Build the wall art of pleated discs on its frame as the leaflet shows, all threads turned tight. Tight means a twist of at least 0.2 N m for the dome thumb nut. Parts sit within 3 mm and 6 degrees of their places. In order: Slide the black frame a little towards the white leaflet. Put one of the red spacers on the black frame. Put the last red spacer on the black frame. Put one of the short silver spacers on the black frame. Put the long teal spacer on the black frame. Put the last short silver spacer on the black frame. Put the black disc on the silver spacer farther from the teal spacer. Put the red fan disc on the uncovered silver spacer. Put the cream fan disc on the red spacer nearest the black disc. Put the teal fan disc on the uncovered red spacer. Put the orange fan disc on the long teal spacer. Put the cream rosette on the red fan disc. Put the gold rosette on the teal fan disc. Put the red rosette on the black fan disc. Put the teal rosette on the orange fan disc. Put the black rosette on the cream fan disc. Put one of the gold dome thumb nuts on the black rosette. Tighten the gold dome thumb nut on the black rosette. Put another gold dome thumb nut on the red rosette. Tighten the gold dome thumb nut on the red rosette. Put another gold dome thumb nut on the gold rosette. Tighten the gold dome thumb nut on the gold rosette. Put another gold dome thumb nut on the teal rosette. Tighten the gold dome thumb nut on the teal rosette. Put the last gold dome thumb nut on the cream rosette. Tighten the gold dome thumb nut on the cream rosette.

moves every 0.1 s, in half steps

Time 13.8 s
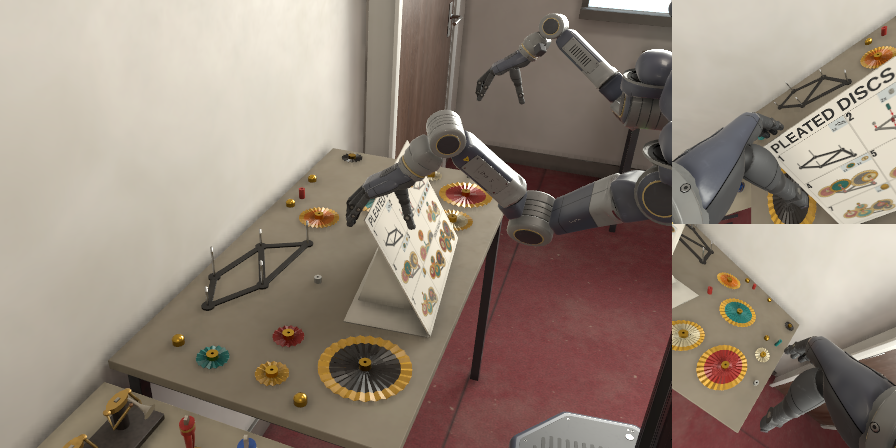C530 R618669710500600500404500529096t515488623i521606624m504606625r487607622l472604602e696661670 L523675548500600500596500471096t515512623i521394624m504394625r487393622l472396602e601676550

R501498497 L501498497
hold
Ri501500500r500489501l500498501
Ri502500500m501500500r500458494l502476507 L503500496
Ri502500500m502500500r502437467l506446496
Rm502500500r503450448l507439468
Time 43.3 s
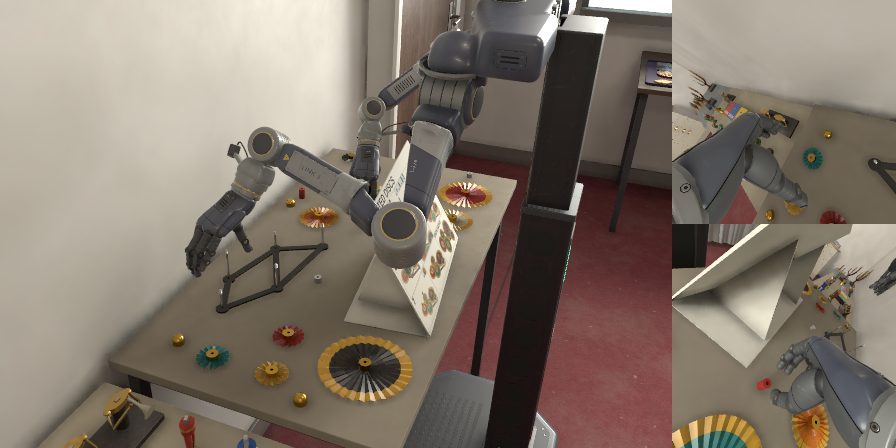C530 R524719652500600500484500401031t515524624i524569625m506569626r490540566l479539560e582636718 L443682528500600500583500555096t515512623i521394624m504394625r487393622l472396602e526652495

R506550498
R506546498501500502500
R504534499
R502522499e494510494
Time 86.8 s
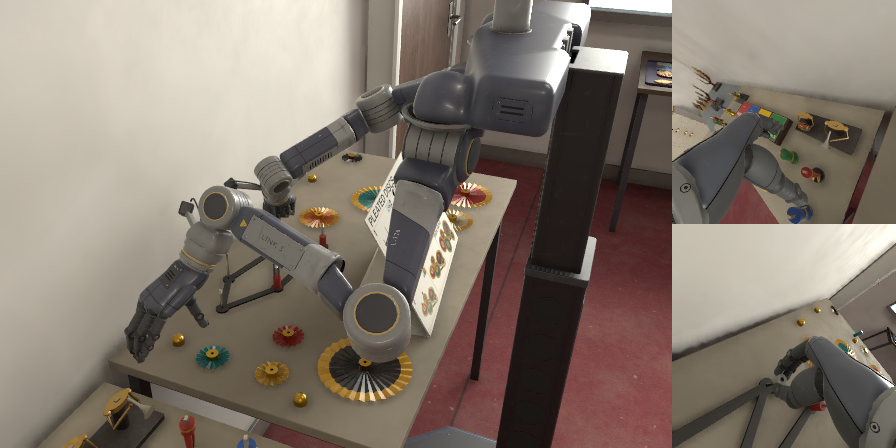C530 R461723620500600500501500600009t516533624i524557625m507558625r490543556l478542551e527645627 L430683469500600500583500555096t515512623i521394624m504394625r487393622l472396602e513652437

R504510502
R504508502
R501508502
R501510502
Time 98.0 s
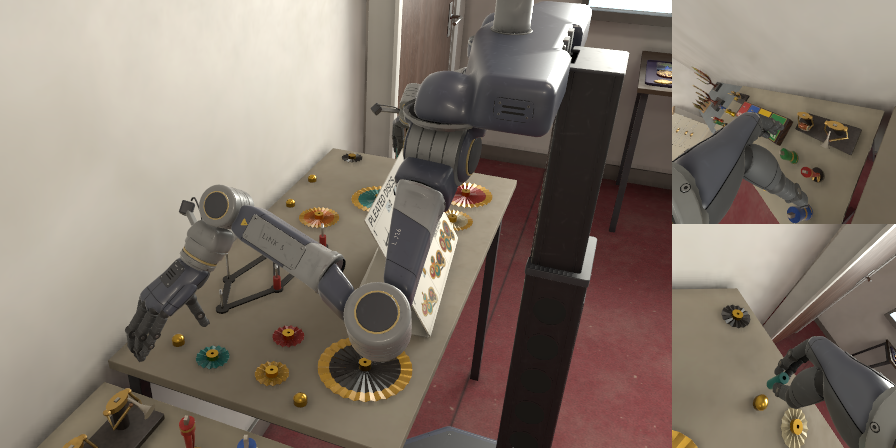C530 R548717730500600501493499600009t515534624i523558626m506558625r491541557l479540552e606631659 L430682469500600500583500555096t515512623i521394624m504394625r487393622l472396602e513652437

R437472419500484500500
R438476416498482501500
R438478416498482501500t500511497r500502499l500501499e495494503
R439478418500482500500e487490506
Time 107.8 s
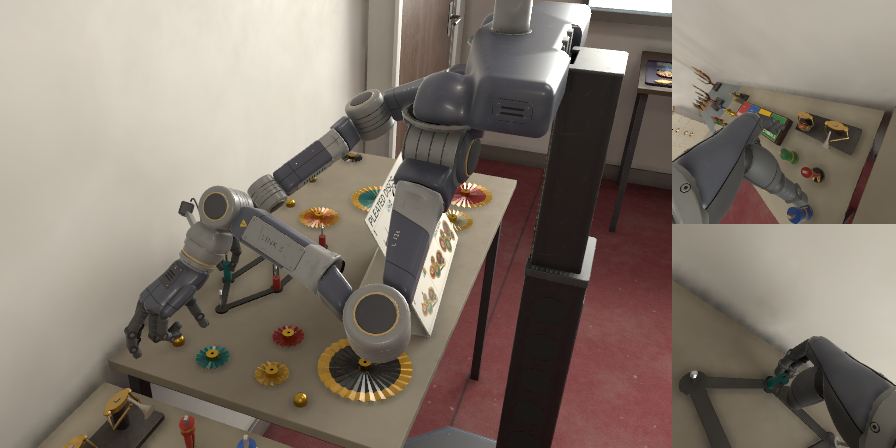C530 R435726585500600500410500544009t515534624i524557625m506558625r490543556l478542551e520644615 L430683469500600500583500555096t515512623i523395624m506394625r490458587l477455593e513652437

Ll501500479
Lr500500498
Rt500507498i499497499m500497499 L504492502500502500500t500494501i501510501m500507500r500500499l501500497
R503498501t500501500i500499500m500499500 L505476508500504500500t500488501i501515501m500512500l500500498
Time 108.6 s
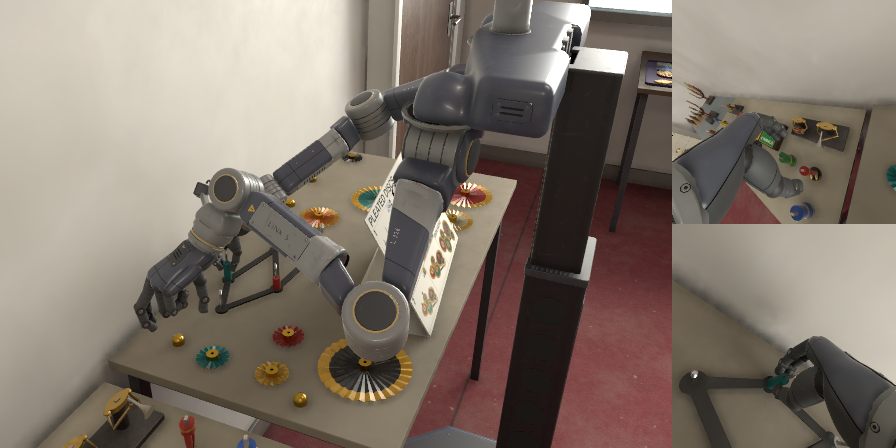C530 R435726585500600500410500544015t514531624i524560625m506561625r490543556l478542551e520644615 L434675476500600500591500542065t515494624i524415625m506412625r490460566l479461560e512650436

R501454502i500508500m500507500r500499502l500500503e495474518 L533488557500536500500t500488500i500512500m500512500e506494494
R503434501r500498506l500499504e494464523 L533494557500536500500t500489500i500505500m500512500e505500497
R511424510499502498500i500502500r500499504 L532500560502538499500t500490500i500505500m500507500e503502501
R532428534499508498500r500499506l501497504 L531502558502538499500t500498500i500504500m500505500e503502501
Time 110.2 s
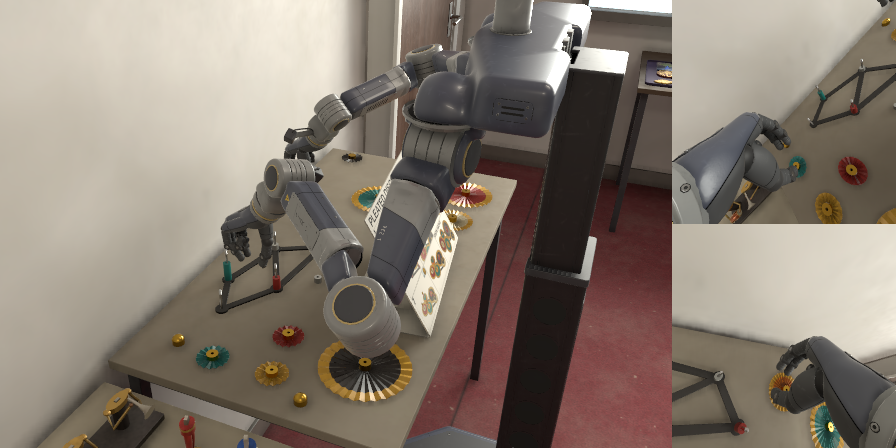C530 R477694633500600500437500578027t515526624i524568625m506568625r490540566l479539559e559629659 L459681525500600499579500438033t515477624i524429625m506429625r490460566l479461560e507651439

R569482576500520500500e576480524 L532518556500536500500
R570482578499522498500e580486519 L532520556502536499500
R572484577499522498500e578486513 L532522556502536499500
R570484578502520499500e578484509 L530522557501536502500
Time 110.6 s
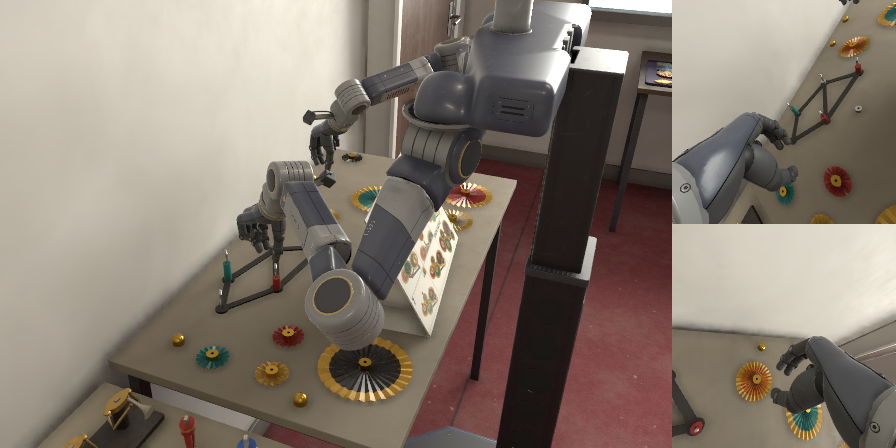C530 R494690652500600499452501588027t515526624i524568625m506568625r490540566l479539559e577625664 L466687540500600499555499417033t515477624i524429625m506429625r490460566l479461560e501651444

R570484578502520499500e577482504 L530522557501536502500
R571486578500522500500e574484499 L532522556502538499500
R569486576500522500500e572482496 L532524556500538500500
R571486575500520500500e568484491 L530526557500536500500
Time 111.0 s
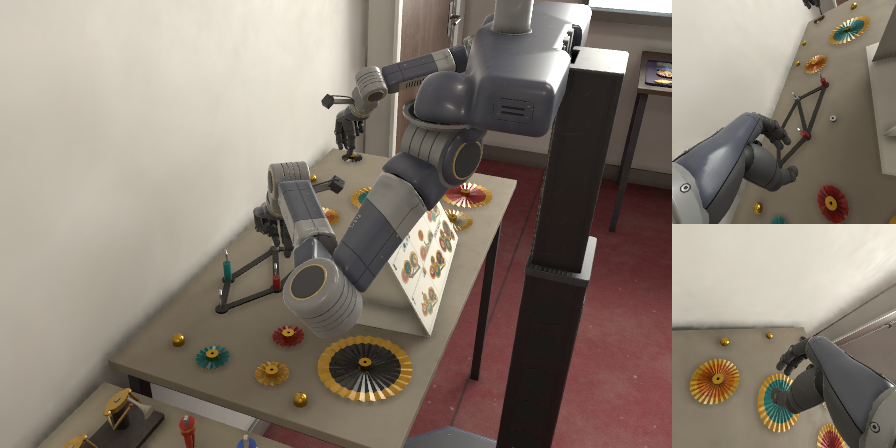C530 R510687670500600500467500594027t515526624i524568625m506568625r490540566l479539559e594622664 L473692552500600499529499404033t515477624i524429625m506429625r490460566l479461560e493651451

R568488575500520500500e562488488 L530528557502536499500
R564492568502520499500e554492488 L531530554502536499500
R555498557502516499500e538494489 L531530554501536502500
R540504543500512500500e523498492 L531534554501536502500
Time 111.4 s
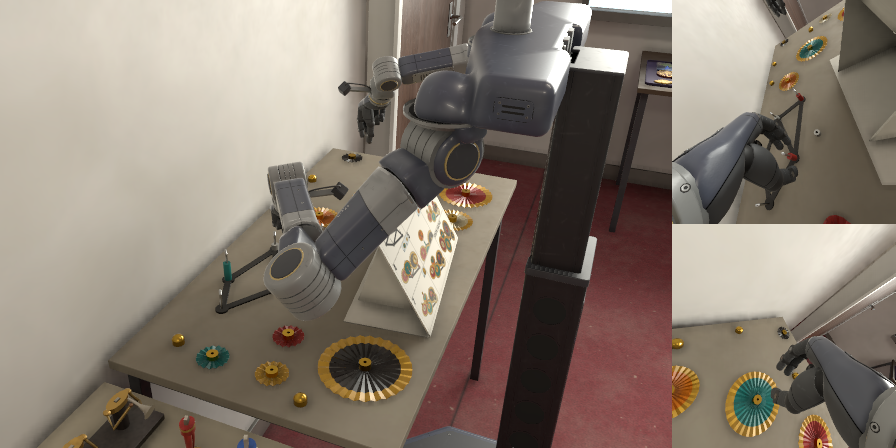C530 R523686685500600500481500598027t515526624i524568625m506568625r490540566l479539559e607619661 L479699565500600499502500400033t515477624i524429625m506429625r490460566l479461560e485651462

R528504527500508500500 L531538554500536500500
R511502510 L529542555502536499500
R503500501 L528544553502536499500
L526550547501532502500
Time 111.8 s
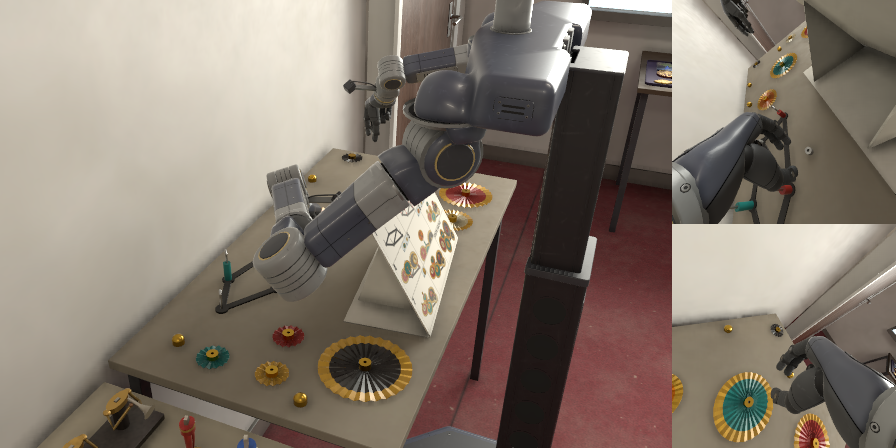C530 R527687689500600499484501599027t515526624i524568625m506568625r490540566l479539559e609619660 L486708578500600499474499403033t515477624i524429625m506429625r490460566l479461560e480653476

L522552538501526502500
L514548522502516499500
L508534509502508499500
L503516501
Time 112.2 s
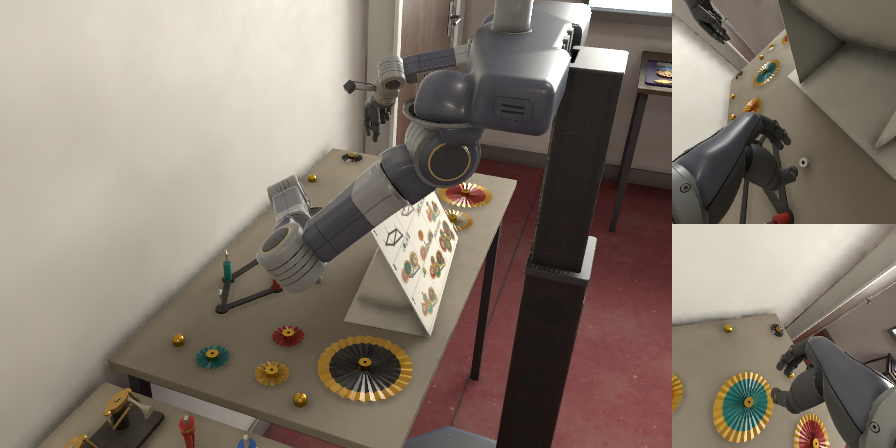C530 R527687689500600499484501599027t515526624i524568625m506568625r490540566l479539559e609619660 L489718584500600499461500408033t515477624i524429625m506429625r490460566l479461560e481657485

hold
hold
hold
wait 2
R499498496
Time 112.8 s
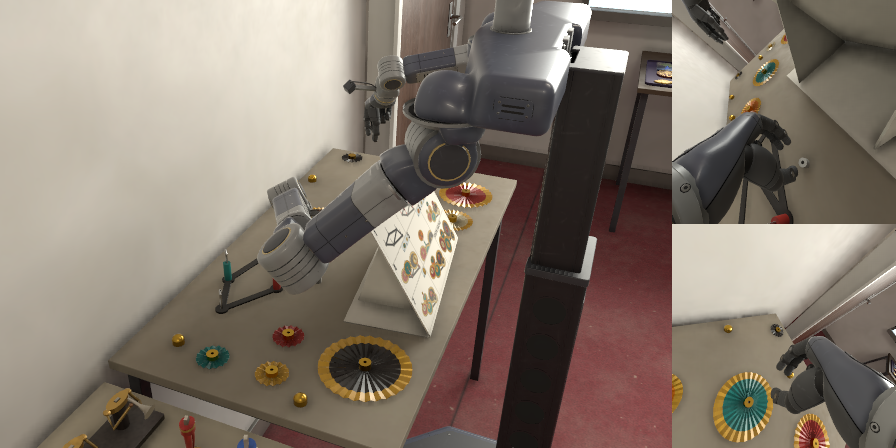C530 R527687689500600500484500599027t515526624i524568625m506568625r490540566l479539559e609619660 L489719584500600500461500408033t515477624i524429625m506429625r490460566l479461560e481657485

R498498494
hold
hold
hold
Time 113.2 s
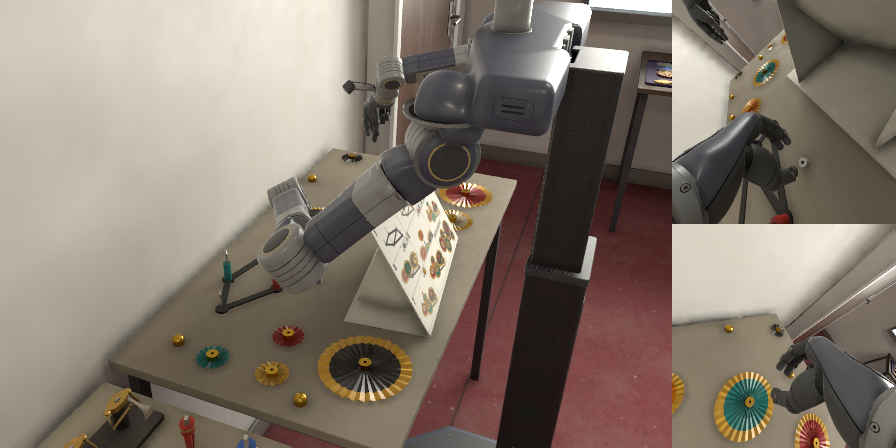C530 R526687689500600500484500599027t515526624i524568625m506568625r490540566l479539559e609620660 L489719584500600500461500408033t515477624i524429625m506429625r490460566l479461560e481657485

L503512498e498498504
L502526496
L501542497
L501552497
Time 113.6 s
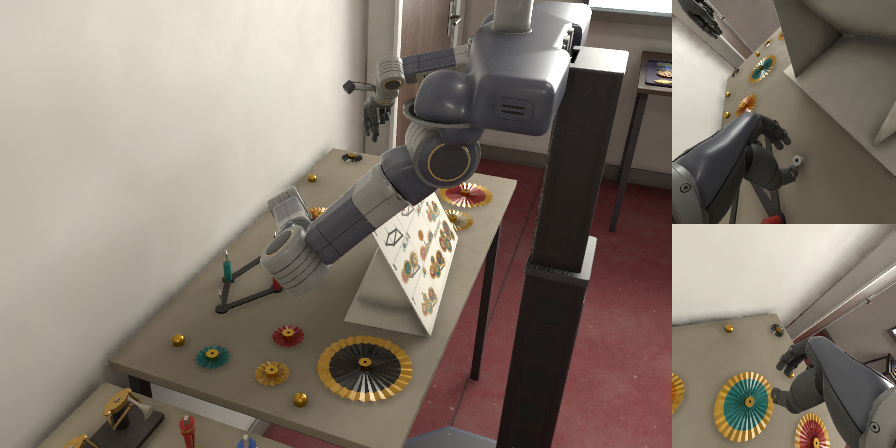C530 R526687689500600500484500599027t515526624i524568625m506568625r490540566l479539559e609620660 L489726584500600500461500408033t515477624i524429625m506429625r490460566l479461560e482658486

L501546497
L501532497
L501522497
L499514498
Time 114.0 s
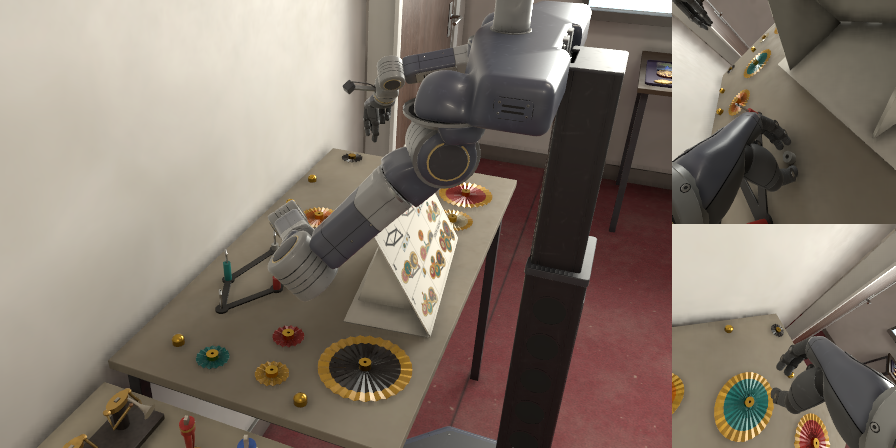C530 R526687689500600500484500599027t515526624i524568625m506568625r490540566l479539559e609620660 L489733584500600500461500408033t515477624i524429625m506429625r490460566l479461560e485662487

L501506497
hold
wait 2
Lt500495500i500505500m500505500
hold
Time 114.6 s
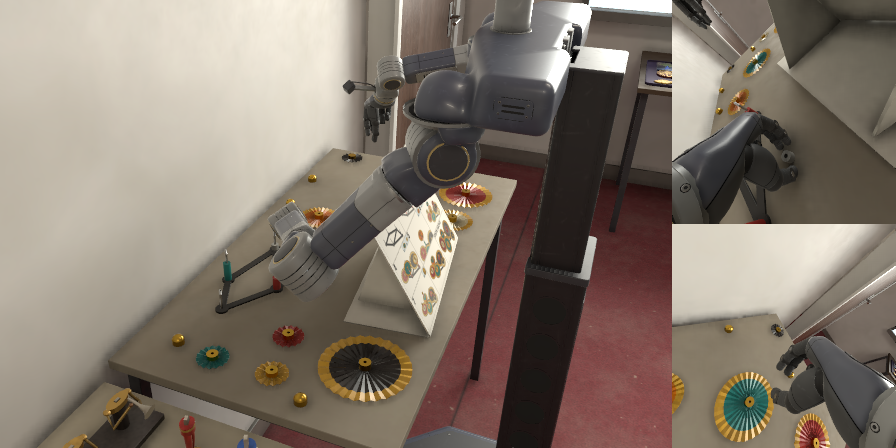C530 R526687689500600500484500599027t515526624i524568625m506568625r490540566l479539559e609620660 L489734584500600500461500408031t515476624i524431625m506430625r490460566l479461560e485662487

Lt500495500i500505500m500505500
Lt500495500i500505500m500505500
Lt500496500i500505500m500505500
Lt500496500i500505500m500505500
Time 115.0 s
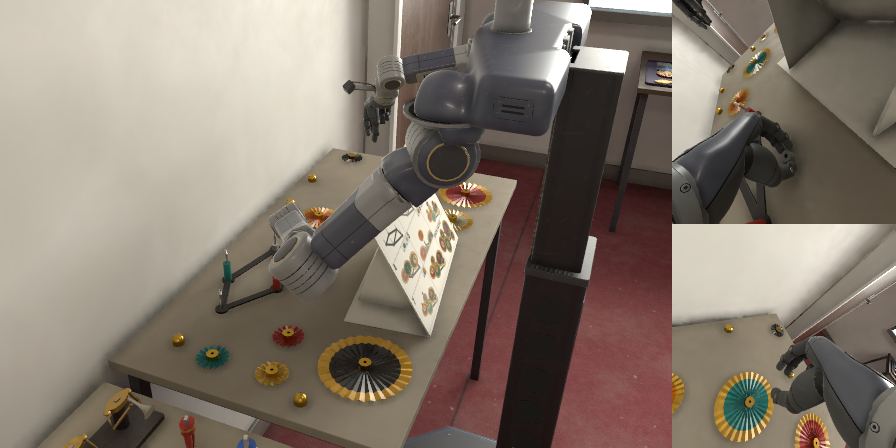C530 R526687689500600500484500599027t515526624i524568625m506568625r490540566l479539559e609620660 L489734584500600500461500408017t515470624i524437626m506437625r490460566l479461560e485662487

Lt500496500i500505500m500505500
Lt500495500i500505500m500505500
Lt499500500i500506500m500501500
Lt500497499i500502499m500502499
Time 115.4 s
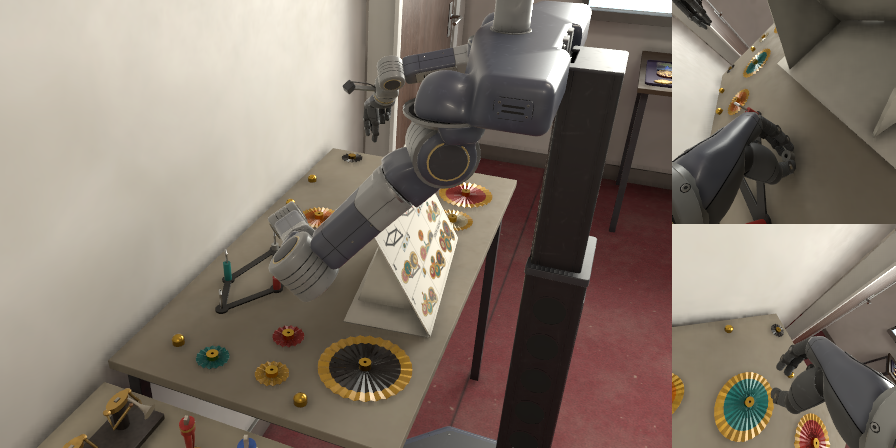C530 R526687689500600500484500599027t515526624i524568625m506568625r490540566l479539559e609620660 L489734584500600500461500408011t515468625i524442626m506441626r490460566l479461560e485662487

Lt501492498i499502499m500504498r500500499l500500499
Lt502487496i499503498m500505497r500500497l501500497
Lt501490497m500504498
Lr500500497l501499497
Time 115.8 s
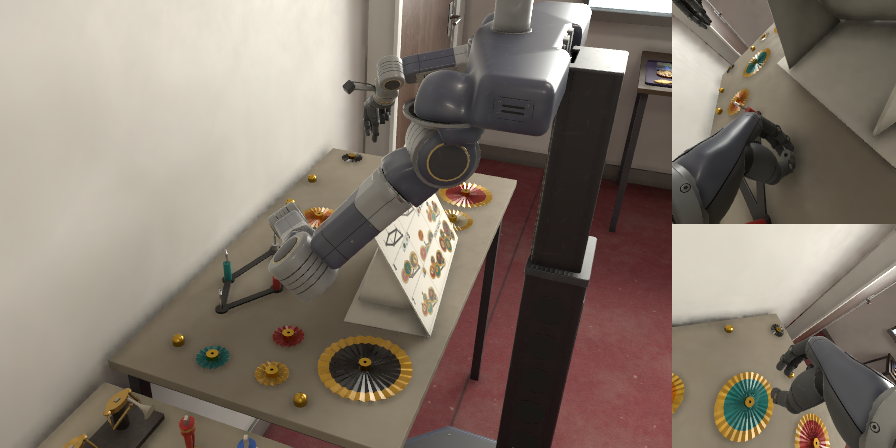C530 R526687689500600500484500599027t515526624i524568625m506568625r490540566l479539559e609620660 L489734584500600500461500408009t515466624i524442626m506441625r490460563l479461557e485662487

Lr500500497l501500497
Lr500500497l500500498
Li499505498m500505498r500500497l500500498
L501490497r500500497l500500498
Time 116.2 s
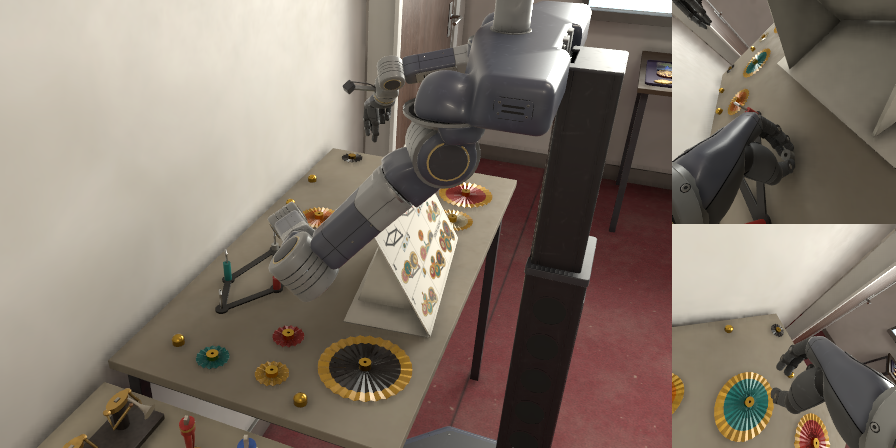C530 R526687689500600500484500599027t515526624i524568625m506568625r490540566l479539559e609620660 L489734584500600500461500408009t515466624i524442625m506441625r491460560l479461555e485662487

L501474497501500502500l500499498
L494454494501498502500t502490497r500499498l500499498e483480489
L483438489500494500500e478472481
L468430480500488500500r499499499l500499499e480470473
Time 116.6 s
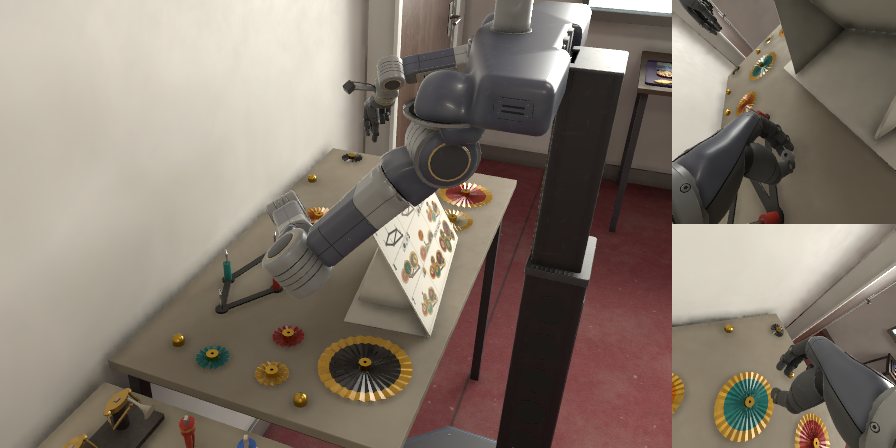C530 R526687689500600500484500599027t515526624i524568625m506568625r490540566l479539559e609620660 L487725583499600500462500407009t515466624i524442625m506441625r491459557l479459552e482658484

L450430471500482500500r499499499l500499499e486470464
L436436465500476500500e491472461
R502498496 L429446461500472500500t501490497i498506498r500498499e494476461
L424456457500472500500e496480462
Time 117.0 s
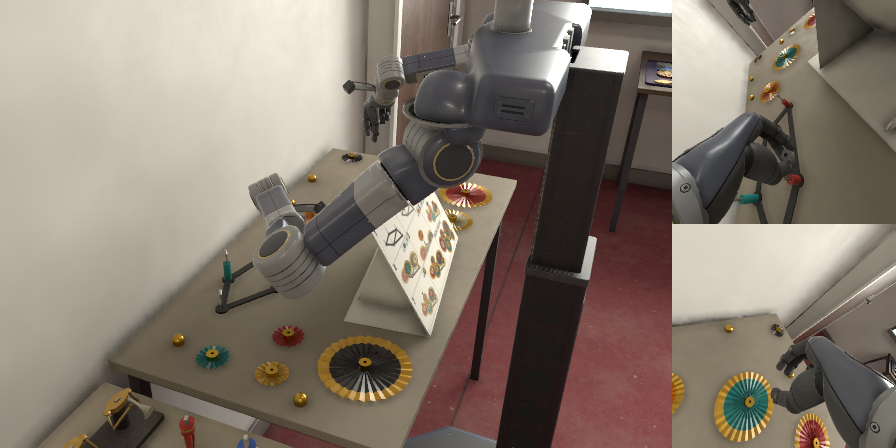C530 R526687688500600500484500599027t515526624i524568625m506568625r490540566l479539559e609620660 L474711576499600500479500402009t515466624i524442625m506441625r490458556l478458551e480652475

L419464457500470500500t501489497m500506498e500482467
L417472457500470500500e502484470
L415482455500470500500e502488474
L414492453500468500500e503492479
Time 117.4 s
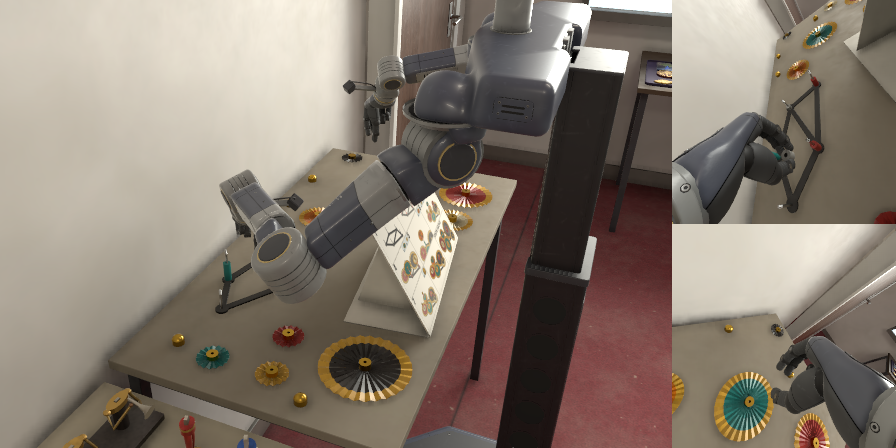C530 R527687688500600500484500599027t515526624i524568625m506568625r490540566l479539559e609620660 L455705567499600500502500400009t515466624i523442625m507442625r490457556l478458551e481649468

L414504453500468500500e505496485
L422520458500472500500e506504494
L438538467500476500500e507512503
L459544477501484502500e507516507
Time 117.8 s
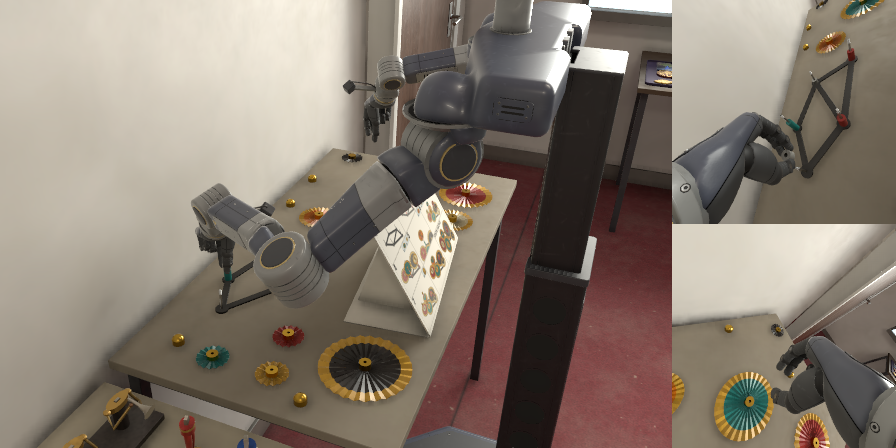C530 R526687688500600500484500599027t515526624i524568625m506568625r490540566l479539559e609620660 L438709558500600500524500403009t515466624i523442625m507442625r490457556l478458551e482650466

L480542487501492502500
L494530494
hold
L502500499
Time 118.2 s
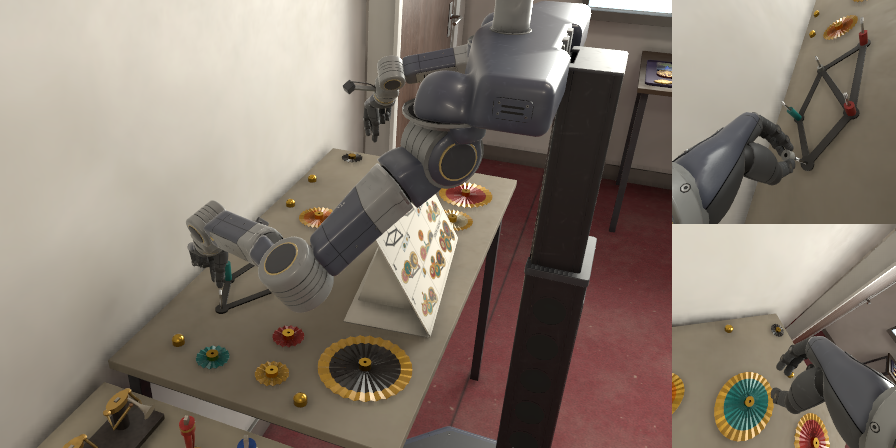C530 R526687688500600500484500599027t515526624i524568625m506568625r490540566l479539559e609620660 L435716557500600501527501404009t515466624i523442625m507442625r490457556l478458551e483653467

hold
hold
L501502497
L501506497
L502508499499500498500
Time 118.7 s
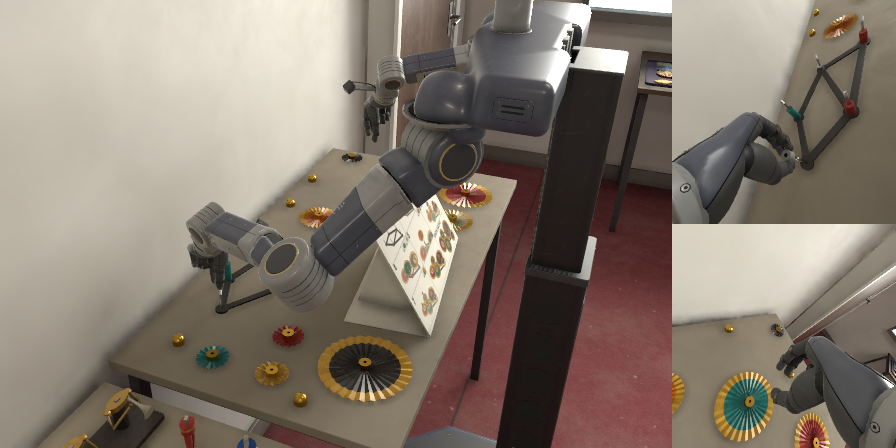C530 R526687688500600500484500599027t515526624i524568625m506568625r490540566l479539559e609620660 L435717557500600500527500404009t515466624i523442625m507442625r490457556l478458551e484653468

L502510499
L502510496
L503510498
L502508499
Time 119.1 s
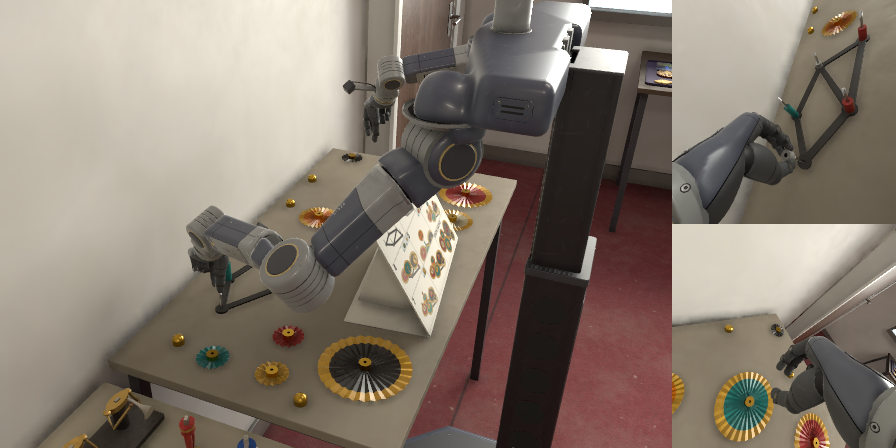C530 R526687688500600500484500599027t515526624i524568625m506568625r490540566l479539559e609620660 L435719556500600500527500404009t515466624i523442625m507442625r490457556l478458551e484654468

L502506499
L501506497
L501510497
L502510499
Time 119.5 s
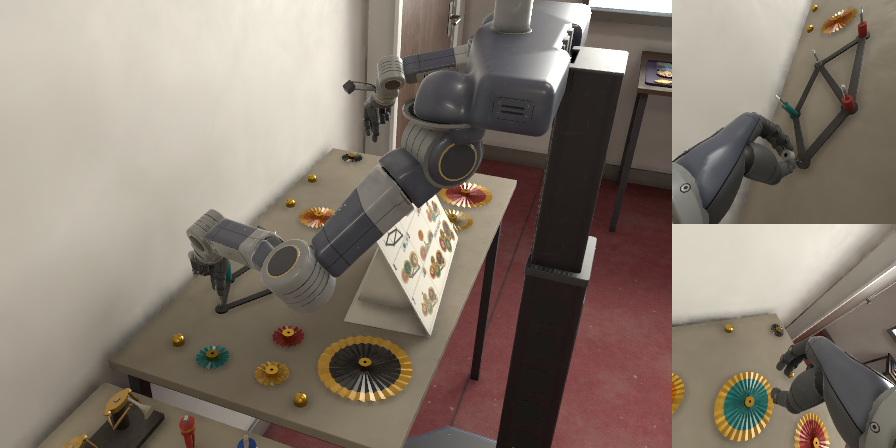C530 R526687688500600500484500599027t515526624i524568625m506568625r490540566l479539559e609620660 L435721557500600500527500404009t515466624i523442625m507442625r490457556l478458551e484655469

L502510499
L501510497
L502510496
L503510498
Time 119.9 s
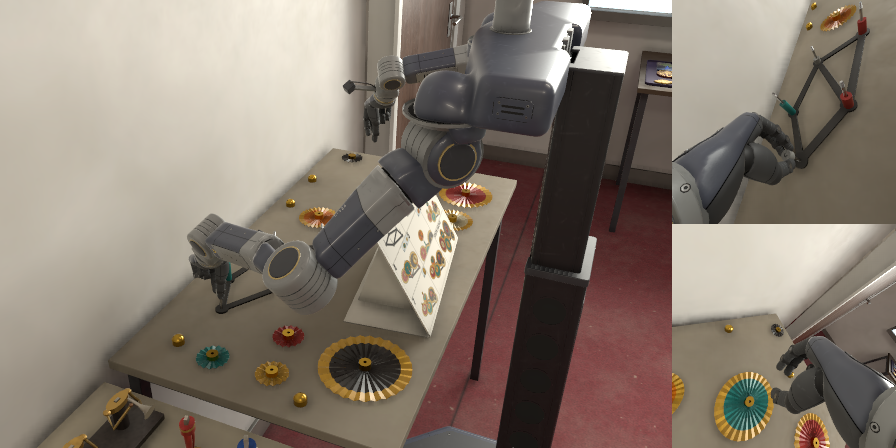C530 R526687688500600500484500599027t515526624i524568625m506568625r490540566l479539559e609620660 L435723556500600500527500404009t515466624i523442625m507442625r490457556l478458551e485656470

L502510499
L501510497
L501508497
L501510497
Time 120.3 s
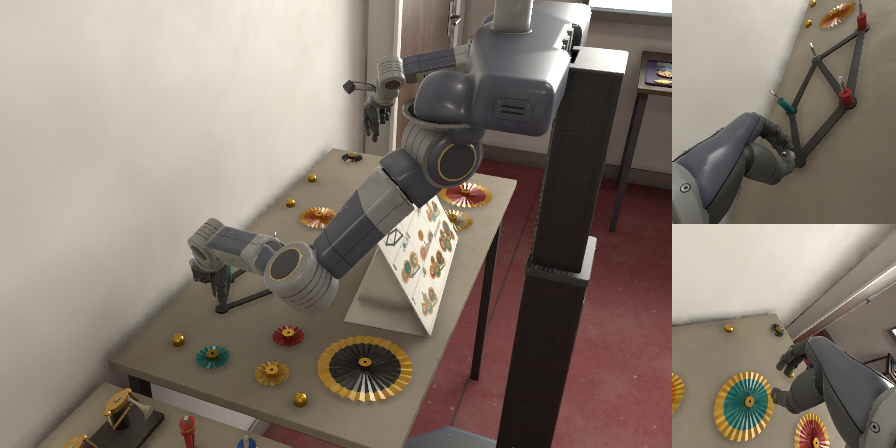C530 R526687688500600500484500599027t515526624i524568625m506568625r490540566l479539559e609620660 L435726556500600500527500404009t515466624i523442625m507442625r490457556l478458551e485657471

L502510499t502489496i499505498m499506497
L502510499
L502510499
L503510498
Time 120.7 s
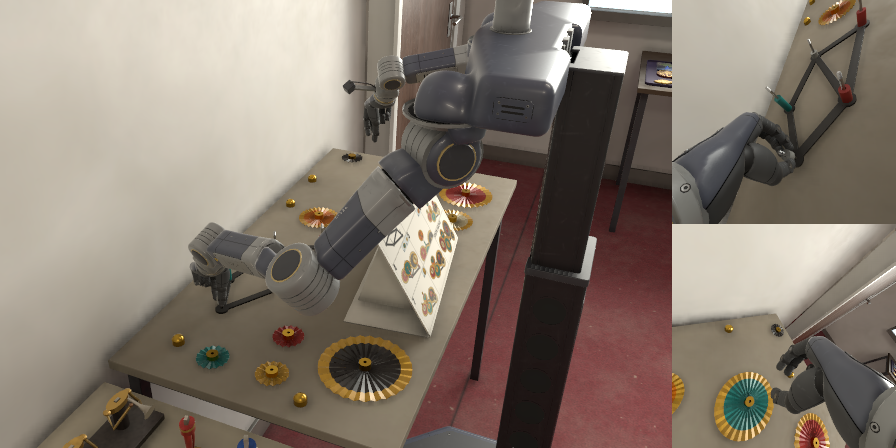C530 R526687688500600500484500599027t515526624i524568625m506568625r490540566l479539559e609620660 L435728557500600500527500404009t516466624i524442625m506442625r490457556l478458551e486658472

L502510496
L501508497e498498504
L502508499e496498505
L501510497
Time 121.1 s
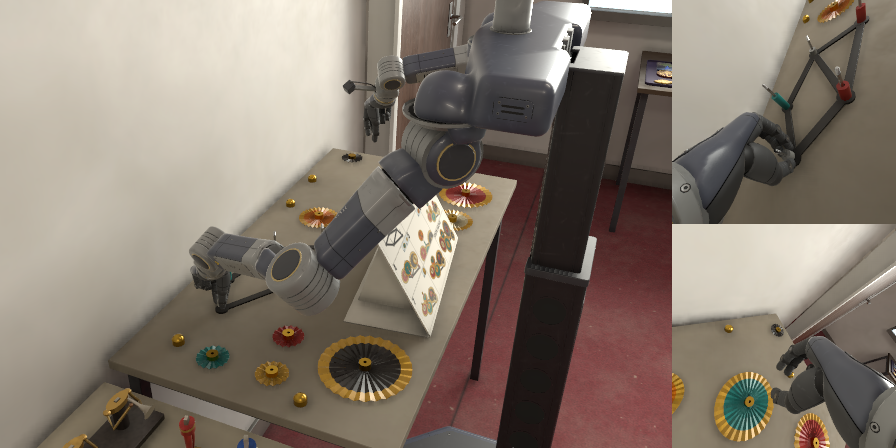C530 R526687688500600500484500599027t515526624i524568625m506568625r490540566l479539559e609620660 L435731556500600500527500404009t516466624i524442625m506442625r490457556l478458551e486658472

L501510497
L502508499
L502506499
hold
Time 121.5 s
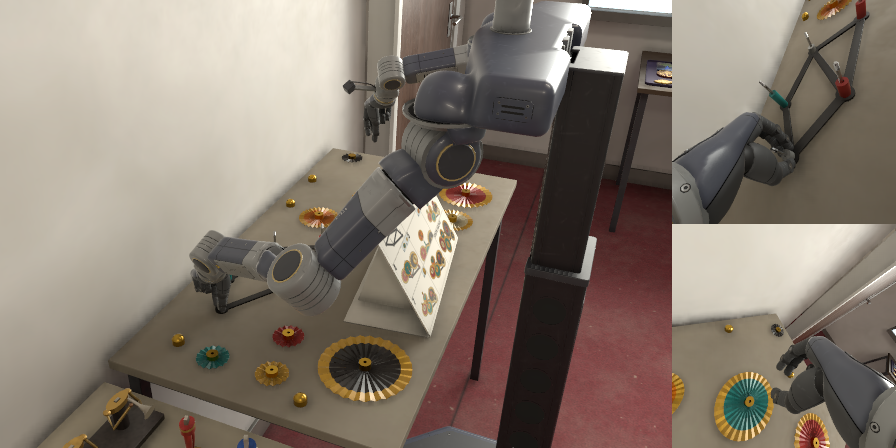C530 R526687688500600500484500599027t515526624i524568625m506568625r490540566l479539559e609620660 L435733557500600500527500404009t516466624i524442625m506442625r490457556l478458551e486659473

hold
Lt500492498i499505499m500504499
Lt500497500i500502500m500501500
Lt500501500i500499500m500499500
Lt500502500i500497500m500498500
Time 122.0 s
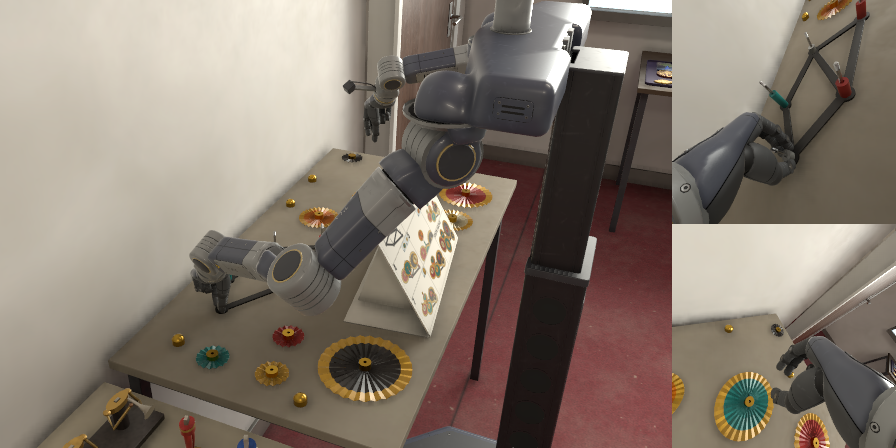C530 R527687688500600500484500599027t515526624i524568625m506568625r490540566l479539559e609620660 L435733557500600500527500404011t516467624i524441625m506441625r490457556l478458551e486659473

Lt500503500i500496500m500497500
Lt500504500i500495500m500496500
Lt500509500i500488500m500487500r500500503l500500503
Li500487500m500487500r500501504l500501503
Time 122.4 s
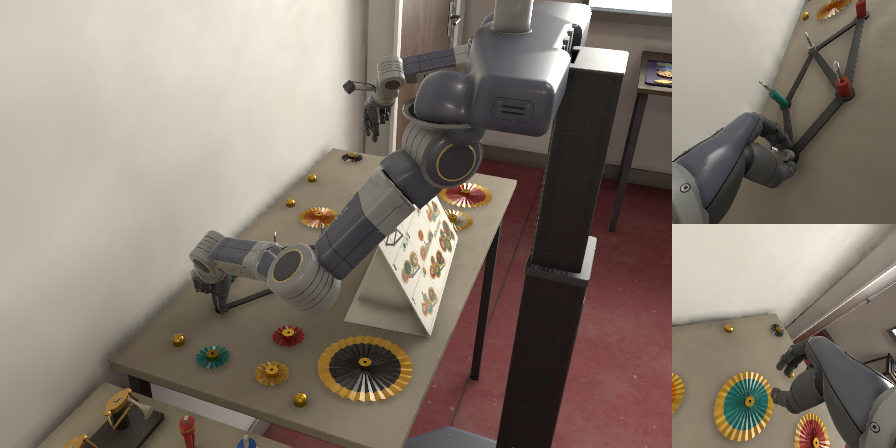C530 R526687688500600500484500599027t515526624i524568625m506568625r490540566l479539559e609620660 L435733556500600500527500404018t515471624i524437625m506438625r490457556l478458551e486659473

Li500492500r500502507l501502506
Li500498500m500498500r500501504l500501503
Lr500499503l500500503
Lm500502500r500500502l500500502
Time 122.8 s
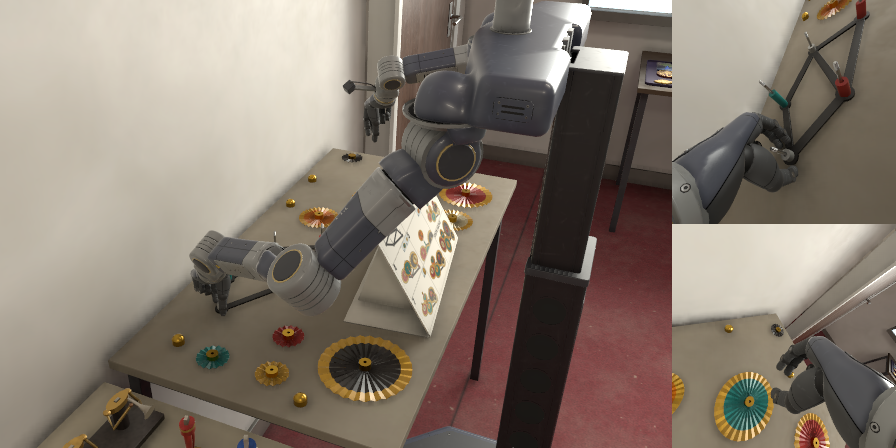C530 R526687688500600500484500599027t515526624i524568625m506568625r490540566l479539559e609620660 L435733557500600500527500404035t515478624i524428625m506427625r490458563l478460557e486659473

L502494499
L502480499
L502462496499500503500i500501500r500501501l501500501
L502440496r500501501
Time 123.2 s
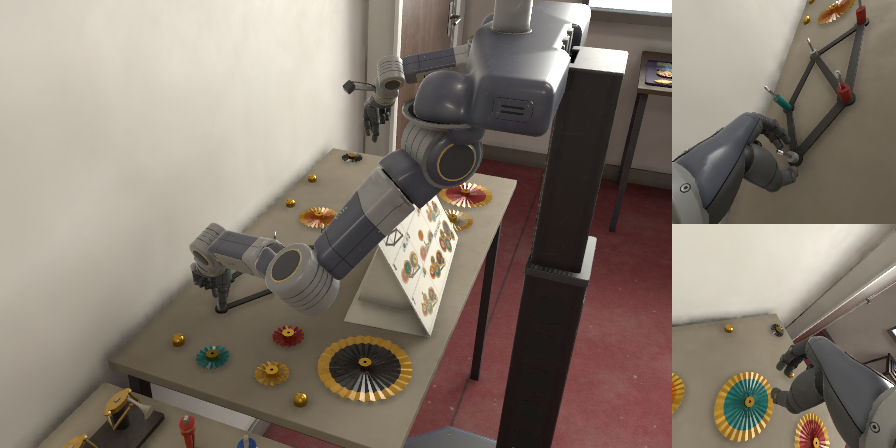C530 R526687688500600500484500599027t515526624i524568625m506568625r490540566l479539559e609620660 L435727556499600499527500404034t515478624i524428625m506428625r490459565l479460559e486658471

L506426494500502500500r500501502l500501501e486468476
L528436481500514500500l500501501e496474464
L553456468500526500500e514488455
L566476459502534499500e525500455
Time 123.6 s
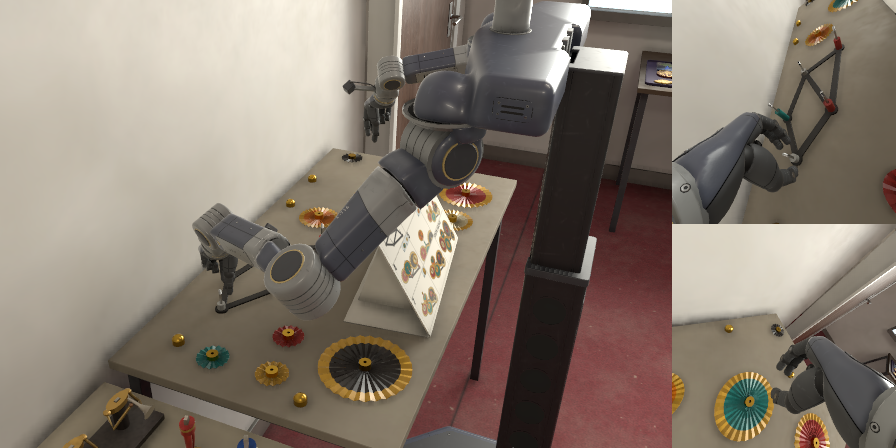C530 R526687688500600499484501599027t515526624i524568625m506568625r490540566l479539559e609620660 L441716553499600499517500402034t515478624i524429625m506428625r490460566l479461560e486653463

L571486456501536497500e527502458
L574492456499536498500e530502461
L572494457500536500500e529500464
L571496456500538500500
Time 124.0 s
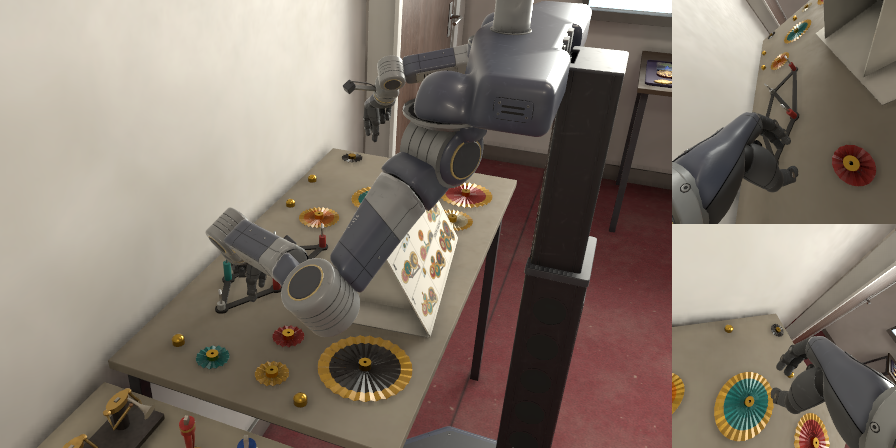C530 R526687688500600500484500599027t515526624i524568625m506568625r490540566l479539559e609620660 L458713542499600500487500401034t515478624i524429625m506428625r490460566l479461560e493653453

L571498456499538498500
L571498456499536498500
L571500456499536498500
L571500456499536498500e525490472
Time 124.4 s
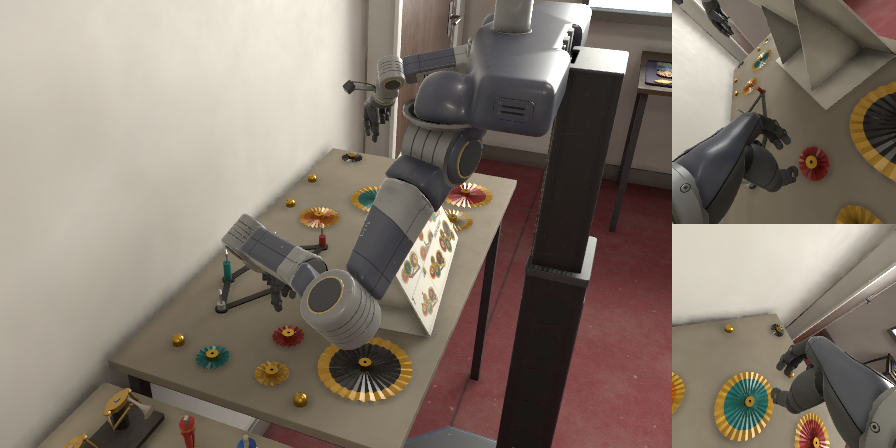C530 R526687688500600500484500599027t515526624i524568625m506568625r490540566l479539559e609620660 L472713534499600500463499407034t515478624i524429625m506428625r490460566l479461560e500653446

L571500456499536498500e522486471
L571502456499536498500e523488473
L570502457499536498500e522488476
L570502457500536500500e522486476
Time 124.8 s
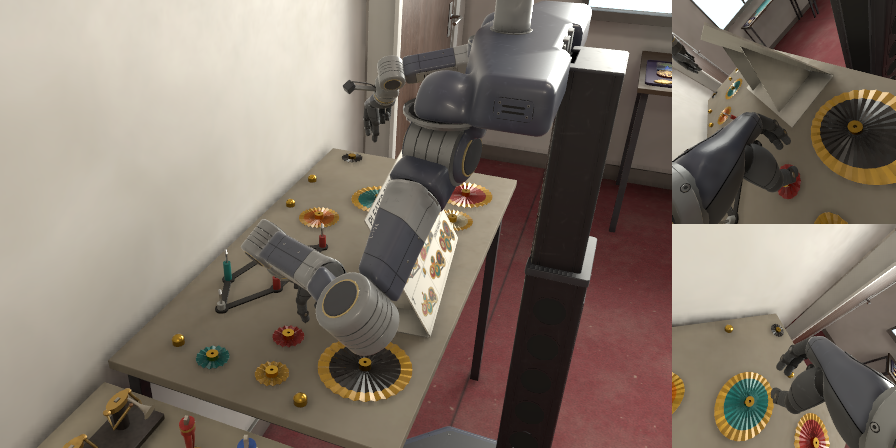C530 R526686688500600500484500599027t515526624i524568625m506568625r490540566l479539559e609620660 L489713523499600500436499423034t515478624i524429625m506428625r490460566l479461560e506650440

L571504456500536500500e521486477
L571506456499536498500e519484478
L570508457499534498500e517482482
L565510460499532498500
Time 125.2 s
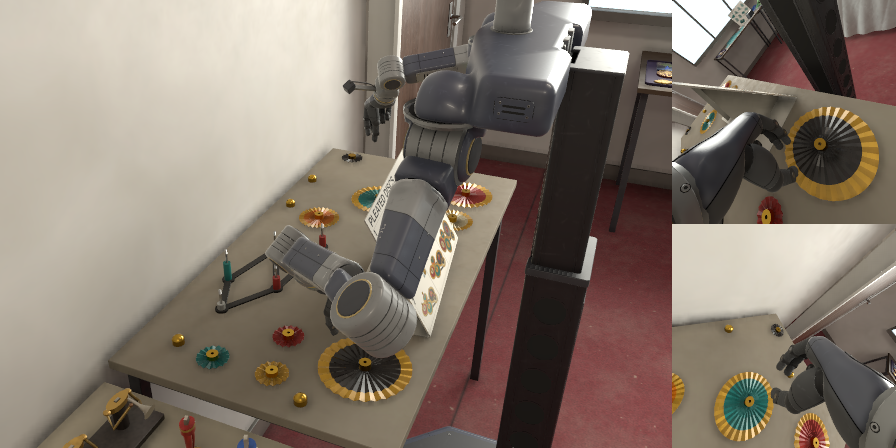C530 R526686688500600500484500599027t515526624i524568625m506568625r490540566l479539559e609620660 L505715514499600500418499443034t515478624i524429625m506428625r490460566l479461560e511647435

L558512464499530498500
L545512473500522500500
L528514481500514500500
L515510490
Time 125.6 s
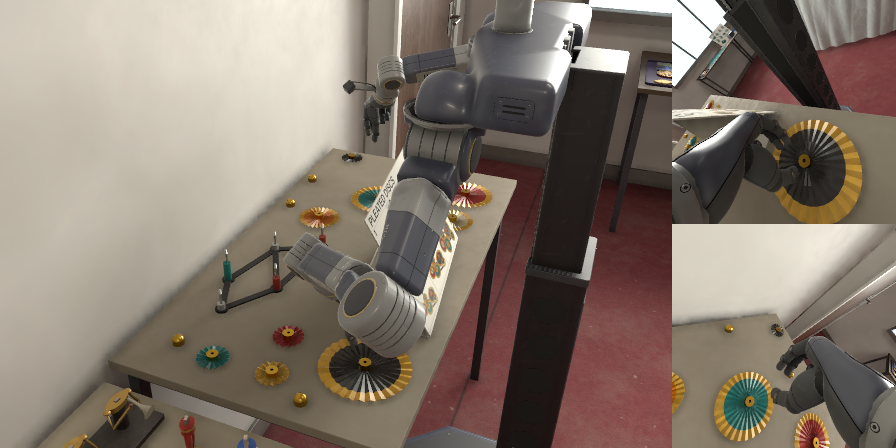C530 R526687688500600500484500599027t515526624i524568625m506568625r490540566l479539559e609620660 L513718509499600500410499456034t515478624i524429625m506428625r490460566l479461560e513645432

L505504497500502500500
L502500499
hold
L502502499
L501512497
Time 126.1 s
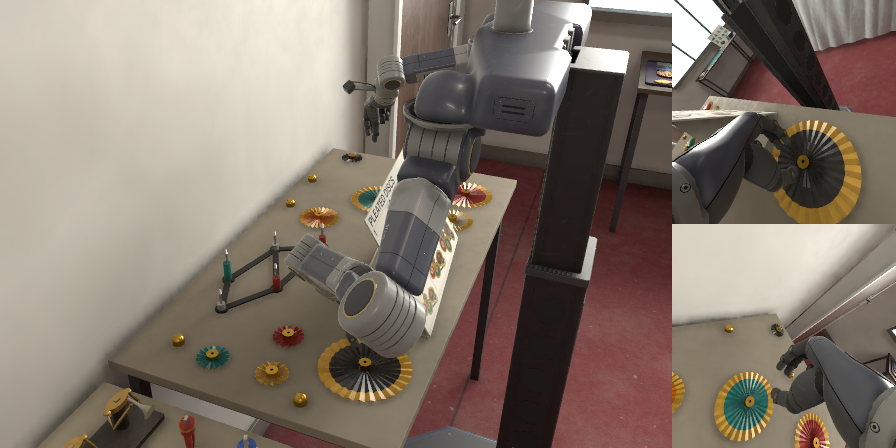C530 R526687688500600500484500599027t515526624i524568625m506568625r490540566l479539559e609620660 L513718509499600500410499456034t515478624i524429625m506428625r490460566l479461560e514645432

L501526497501500497500
L500540500
L500550500
L502546499
